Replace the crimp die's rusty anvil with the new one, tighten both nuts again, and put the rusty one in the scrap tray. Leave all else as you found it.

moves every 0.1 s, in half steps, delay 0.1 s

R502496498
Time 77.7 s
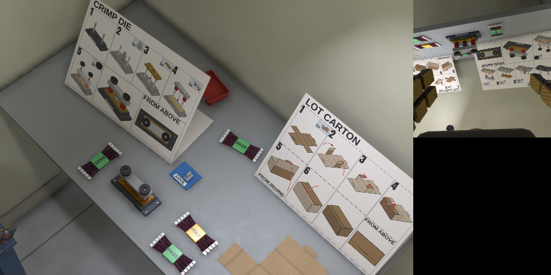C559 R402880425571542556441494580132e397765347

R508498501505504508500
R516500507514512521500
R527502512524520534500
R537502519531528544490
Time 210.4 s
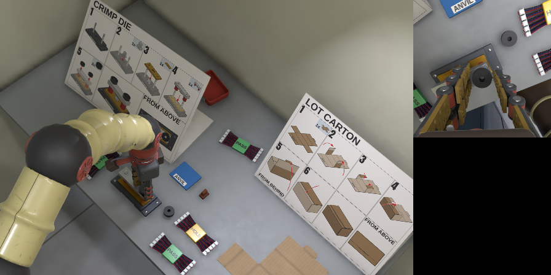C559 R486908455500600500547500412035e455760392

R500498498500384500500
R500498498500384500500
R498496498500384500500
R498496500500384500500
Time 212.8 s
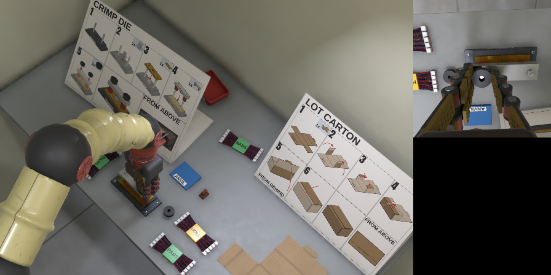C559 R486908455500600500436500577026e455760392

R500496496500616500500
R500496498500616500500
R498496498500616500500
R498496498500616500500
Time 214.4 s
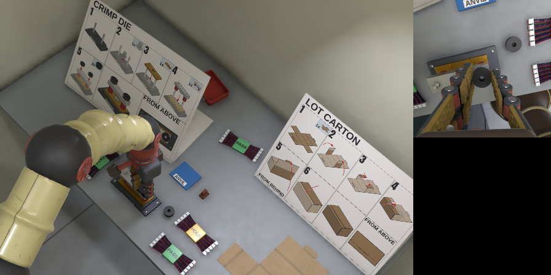C559 R486909455500600500546500411026e455760392

R500496500500616500500
R502496498500616500500
R502496498500616500500
R502496498498616500500
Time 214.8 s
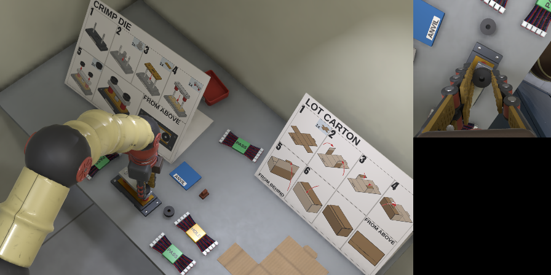C559 R486909455500600501465501406026e455760392

R502496498498616500500
R502496498500616500500
R502496498500616500510
R502496498500616500509
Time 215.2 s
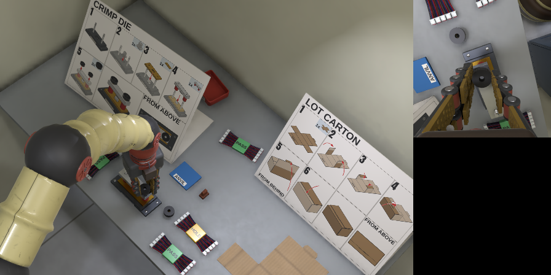C559 R486909455500600500407501463026e455760392

R500496498500608500500
R500496498500570500500
R500496496500520500500
R500496496500458500500
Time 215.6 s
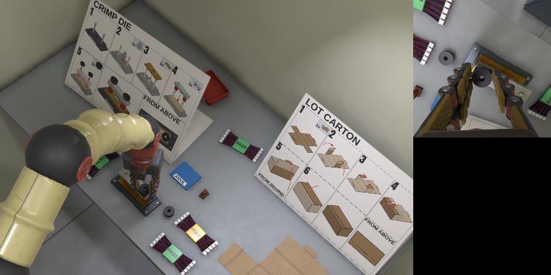C559 R486908455500600500403500523035e455760392

R500498498500412500500
R500498498500388500500
R498498498500384502500
R498496498500384502500
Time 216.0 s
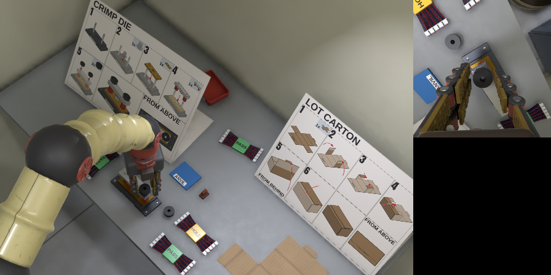C559 R486909455500600500407500462035e455760392

R500496498500384500500
R500496498500384500500
R498496498500384500500
R498496498500384500500
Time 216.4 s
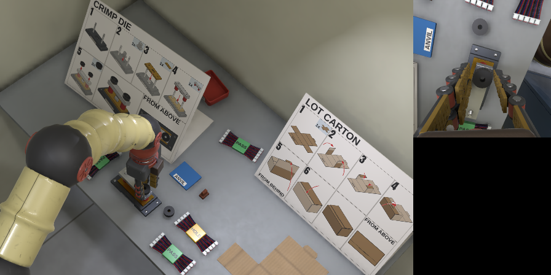C559 R486908455500600500466500406035e455761392

R500498496500384500500
R500498498500384500500
R500498498500384500500
R500496498500384500500
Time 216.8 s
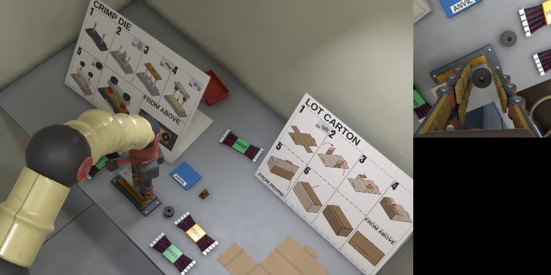C559 R486909455500600500547500412035e455761392

R500496498500384500500
R500496498500384502500
R498498498500384502500
R498498498500384500500
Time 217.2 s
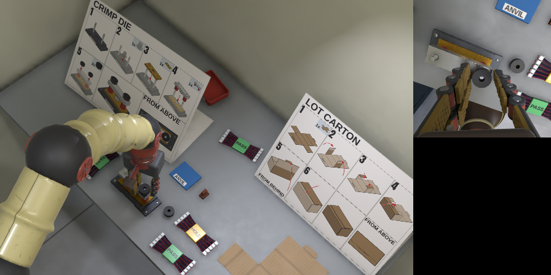C559 R486908455500600500597500476035e455761392

R498496498502384500500
R500496498502384500500
R500496498500384500500
R500498498500384500500
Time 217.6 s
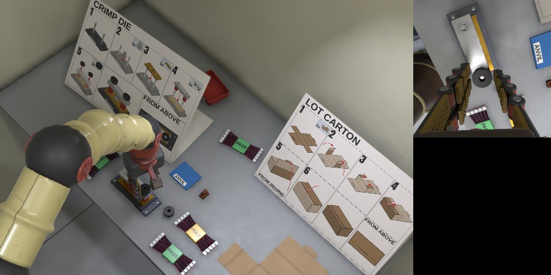C559 R486908455500600500583500556035e455760392

R500498500500384500500
R500498498500384500500
R498496498502384500500
R498496498502384500500
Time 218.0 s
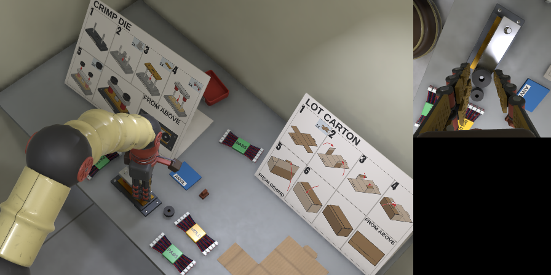C559 R486909455500600500514500599035e455761392

R500496496500384500481
R500496498500384500500
R500498498500392500500
R498498498500430500500
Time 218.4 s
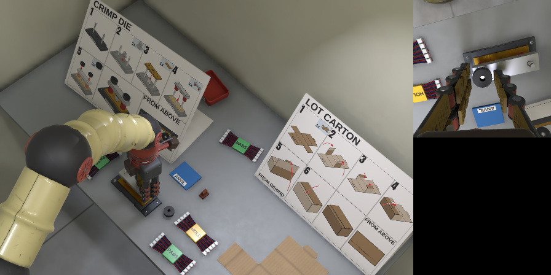C559 R486908455500600500436500577034e455761392

hold
hold
hold
hold
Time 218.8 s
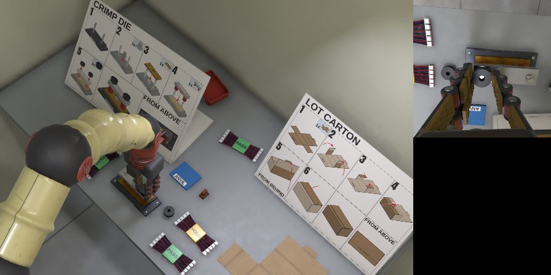C559 R486909455500600500421500562027e455761392

hold
R500496496500546500500
R500496496500594500500
R498496496500616500500
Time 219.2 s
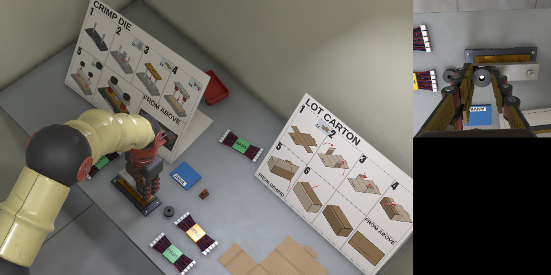C559 R486909455500600500436500577026e455761392

R498496496500618500500
R498496496500618500500
R498496496500618500500
R498496498500618500500
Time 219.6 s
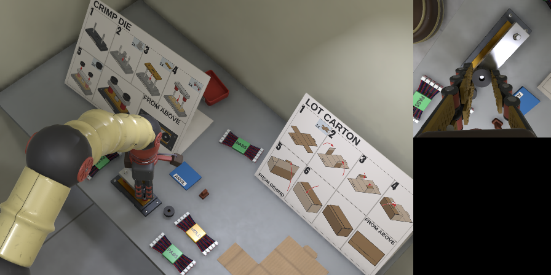C559 R486909455500600500514500599026e455761392

R498496498500618500500
R498496498500618500500
R498496498500618500500
R498496500500616500500
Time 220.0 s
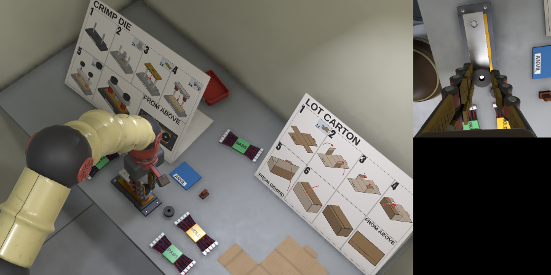C559 R486909455500600500583500555026e455761392

R498496500500616500500
R498496500500616500500
R500496500500616500500
R500496500500616500500
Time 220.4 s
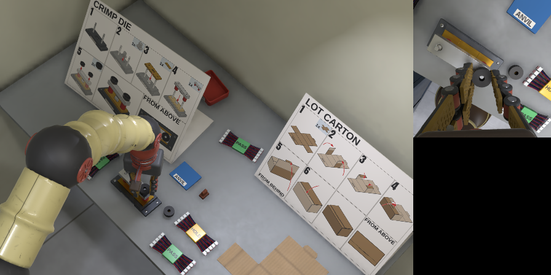C559 R486909455500600500597500475026e455761392

R500496500500616500500
R500496500500616500500
R500496500500616500500
R502496500500616500500
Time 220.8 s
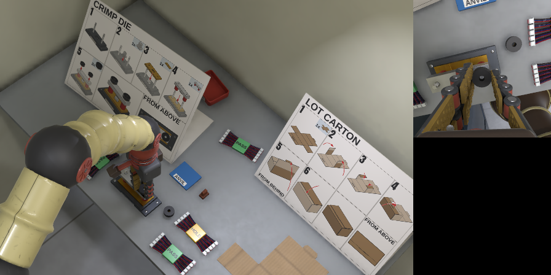C559 R486909455500600500547500412026e455761392

R502496500498616500500
R502496500498616500500
R502496498500616500500
R502496498500616500500
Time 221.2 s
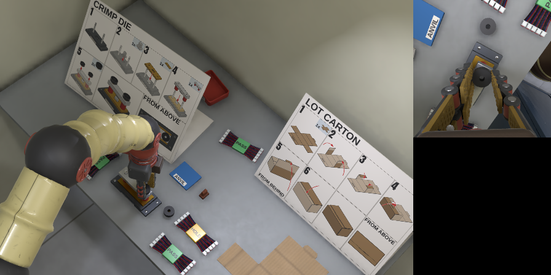C559 R486909455500600500466500406026e455761392

R502496498500616500500
R502496498500616500500
R502496496500616500510
R502496496500616500508
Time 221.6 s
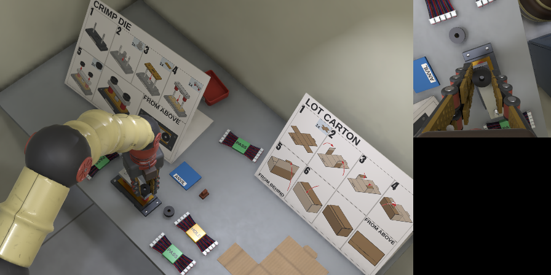C559 R486909455500600500407500462026e455761392

R502496496498610500500
R500496496500570500500
R500496496500520500500
R500496496500458500500
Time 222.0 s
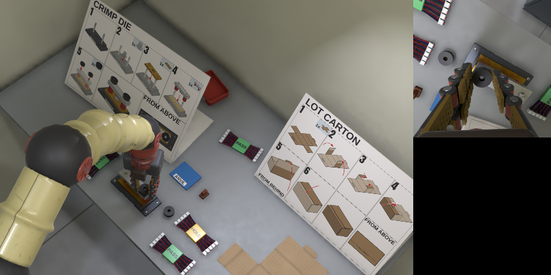C559 R486909455500600501403500523033e455761392

R500498498500412500500
R500498498500388500500
R498498498500384500500
R498496498500384500500
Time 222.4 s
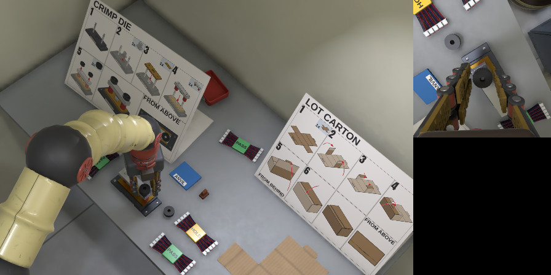C559 R486909455500600500407500462034e455761392

R498496498500384500500
R500496498500384500500
R500498498500384500500
R500498498500384500500
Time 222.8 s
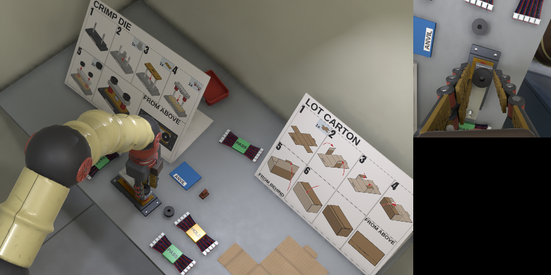C559 R486909455500600500466500406034e455761392

R500496498500384500500
R500496498500384500500
R500496498500384500500
R500498498500384500500
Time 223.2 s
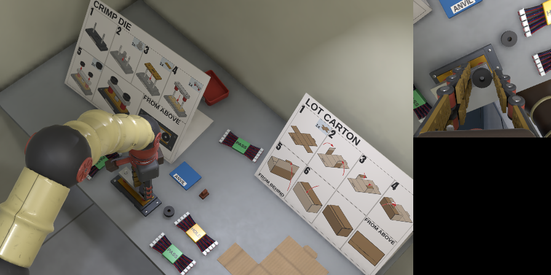C559 R486909455500600500547500412034e455761392

R500498498500384500500
R498496498500384500500
R498496498500384500500
R500496498500384500500
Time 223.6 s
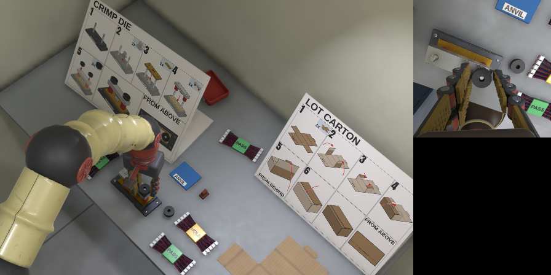C559 R486909455500600500597500476034e455761392

R500498498500384500500e505504510
R500498498500384500500
R500496500500384500500
R498498498500384500500
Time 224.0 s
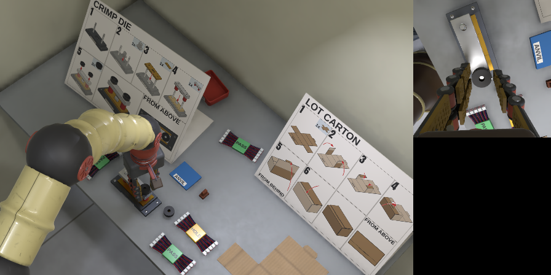C559 R486909455500600500583500556034e455760392

R498496498500384500500
R498496498500384500500
R500496498502384500500
R500496498502384500500
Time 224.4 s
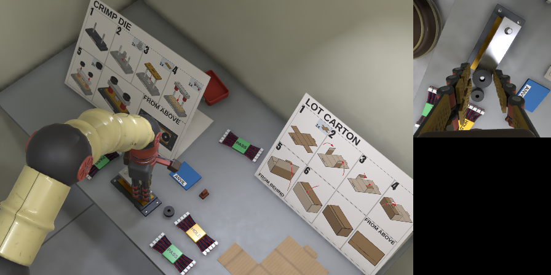C559 R486909455500600500514500599034e455760392

R500496498500384500481
R500496498500384500500
R500498498500392500500
R498498498500430500500
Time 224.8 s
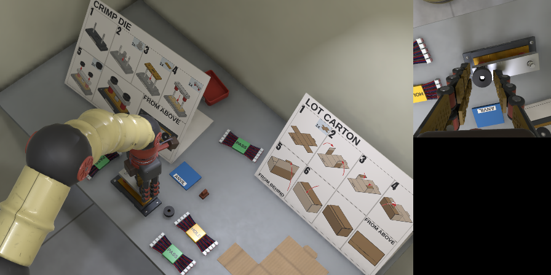C559 R486909455500600500436500577034e455760392

hold
R500496498500496500500
hold
hold
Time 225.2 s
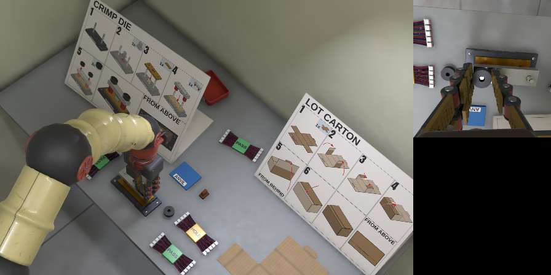C559 R486909455500600500421500562027e455760392

hold
R500496498500544500500
R500496498500588500500
R500496498500608500500
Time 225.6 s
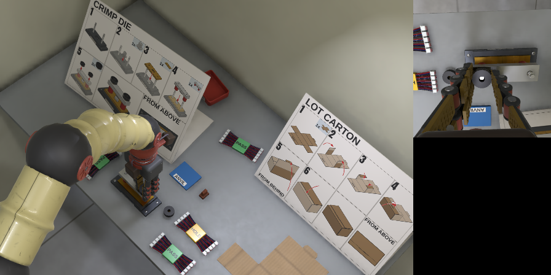C559 R486909455500600500436500576026e455760392

R500496498500608500500
R500496498500608500500
R500496498500608500500
R500496498500608500500
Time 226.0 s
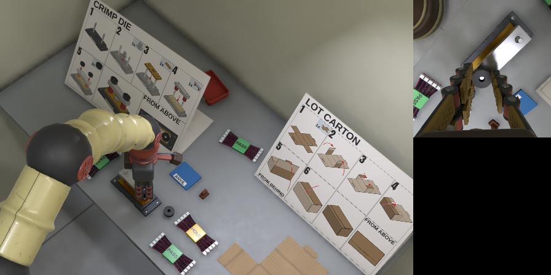C559 R486909455500600500508500600026e455761392

R500496498500608500500
R500496498500608500500
R500496498500610500500
R500496498500610500500
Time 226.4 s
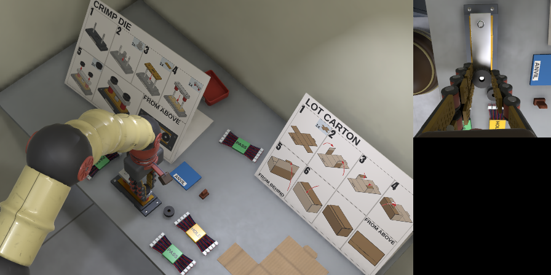C559 R486909455500600500576500565026e455760392

R500496498500608500500
R500496498500608500500
R500496498498608500500
R500496498498608500500
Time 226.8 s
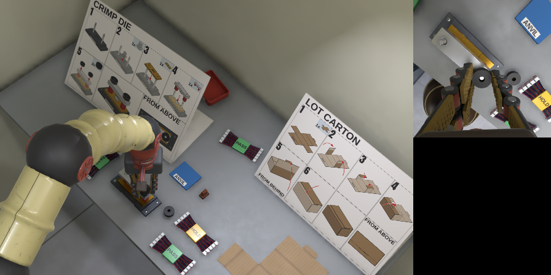C559 R486909455500600500600500493026e455760392

R500496498500608500500
R498496498500610500500
R500496498500610500500
R500496498500608500500
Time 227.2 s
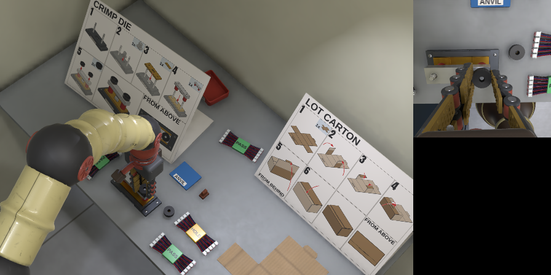C559 R486909455500600500565500424026e455761392

R500496498500608500500
R500496498500610500500
R500496498500610500500
R500496498500612500500
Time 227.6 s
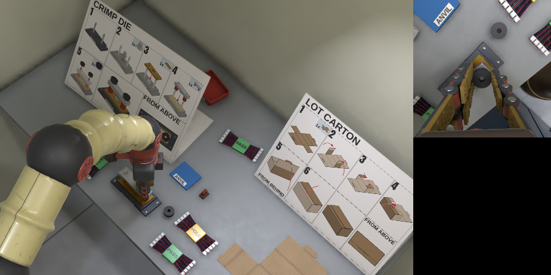C559 R486909455500600500495500400026e455761392

R500494500500604500500
R500494498498568500500
R500494498500530500500
hold
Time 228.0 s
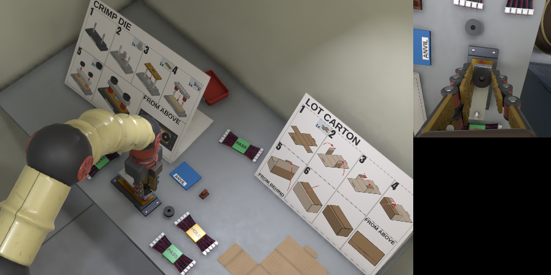C559 R486909455500600500441500419026e455761392

R500494498
R500494498500502498516
hold
hold
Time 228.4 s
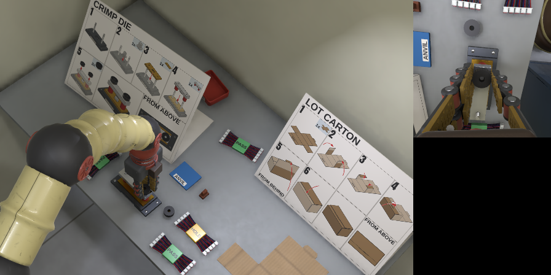C559 R486909455500600500440500420026e455761392

hold
hold
hold
hold
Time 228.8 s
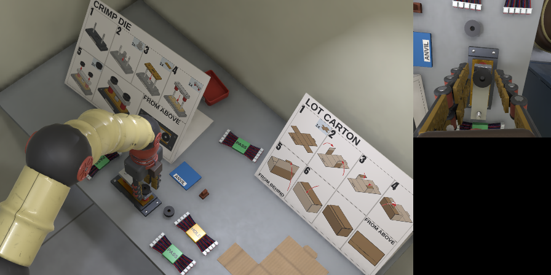C559 R486909455500600500439500420042e455760392

hold
hold
R500498498
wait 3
R498490498
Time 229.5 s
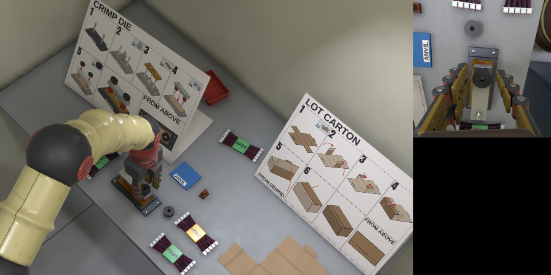C559 R486909455500600500439500421042e455760392

R498482498
R500474498
R504472496500496500500
R517480491500488502500
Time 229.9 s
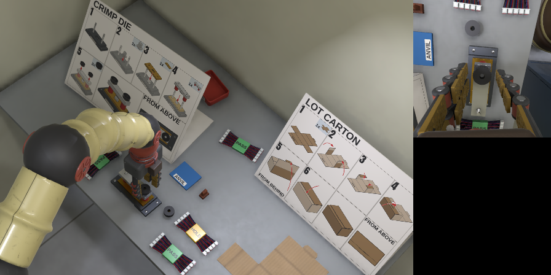C559 R486906455500600500439500420042e454759391

R531494484500482502500
R548512477500474500500
R554524472500468500500
R550530474500468500500
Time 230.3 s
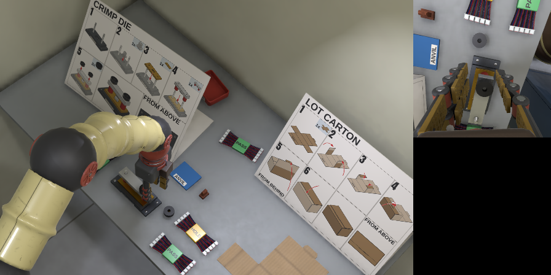C559 R493906452500600500453500412042e457759389

R542532477500470500500
R531530484500474498500
R519528489500480498500
R509520493500486498500
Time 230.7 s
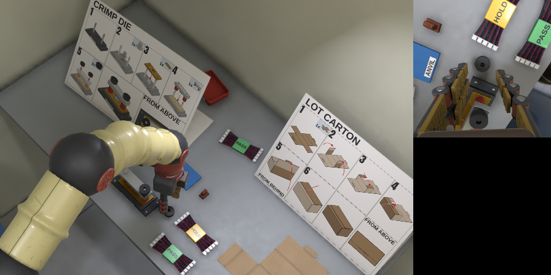C559 R502913448499600500471500404042e464763390

R502512496500492498500
R500506498500496498500
hold
hold
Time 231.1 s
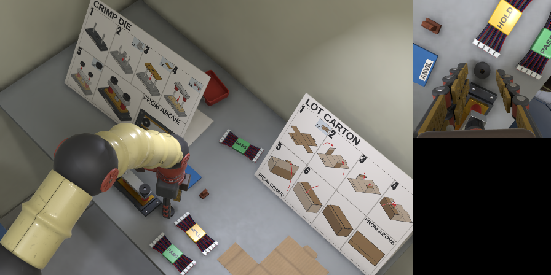C559 R503916447500600500477500403042e466766391

hold
hold
hold
R496496498
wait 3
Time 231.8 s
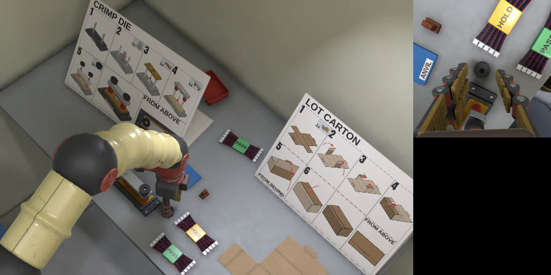C559 R502916447500600500477500403042e465766391

R498506500
R498516500
R498526498
R498528498
R498526498
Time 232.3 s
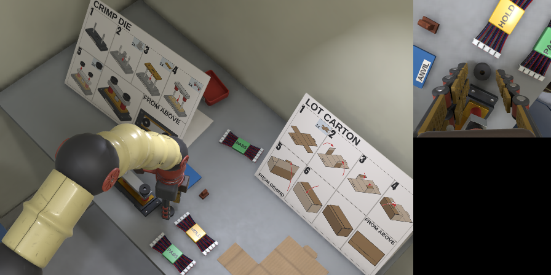C559 R502920447500600500477500403042e466768393

R498520498502498500474
R498512498
R498508498500500500500
hold
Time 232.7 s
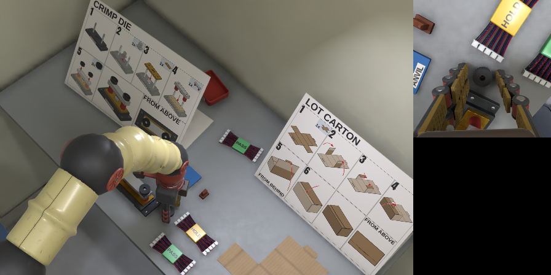C559 R502925447500600500477500403042e467771394

hold
R498496498
hold
hold
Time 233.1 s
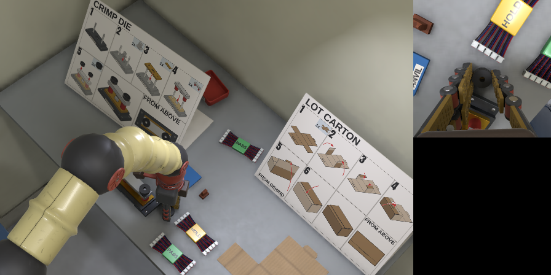C559 R502926447500600500477500403027e468772395

hold
hold
hold
R498488498500496500500
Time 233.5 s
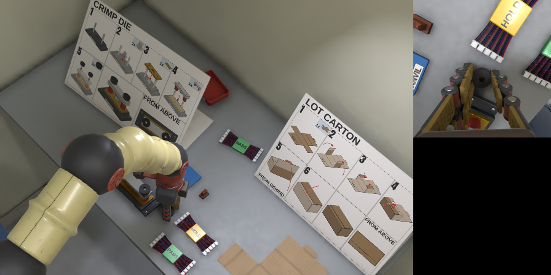C559 R502926447500600500477500403026e468772395

R498480498500490500500
R498468500500468500500
R498462500500446500500
R496458502500434500500
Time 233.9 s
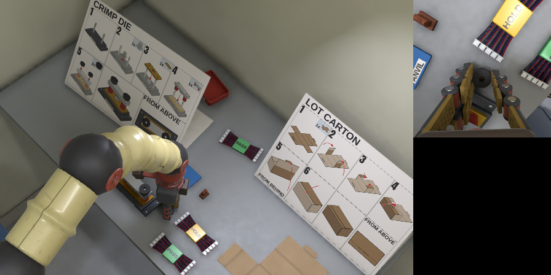C559 R502923447500600500487500401026e467770394

R494458502500432500500
R490458505500432500500
R487460507500432502500
R485462507500432502500
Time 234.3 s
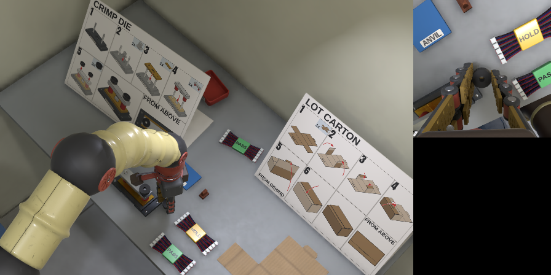C559 R501914448500600500535500406026e464764391

R485462509500432500500
R481464513500430500500
R477468514500430500500
R475472516500432500500
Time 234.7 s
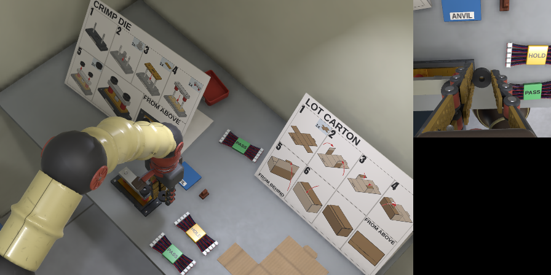C559 R498907450500600500576500435026e461760389

R473474516500432500500
R471476518500432500500
R471480518500432500500
R470484520500432500500
